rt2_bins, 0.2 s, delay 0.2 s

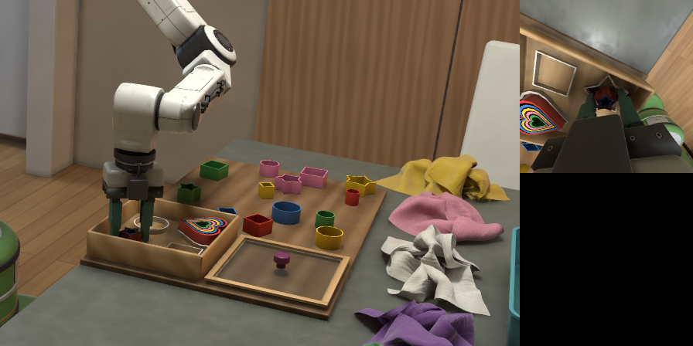R 656 -287 48, 0 0 -100, -71 -70 0, 41. Base. Camera 1384 -1466 643, -37 87 -32, 90 42 11

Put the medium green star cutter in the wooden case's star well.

0 127 133 144 129 129 127 144 128 128 128
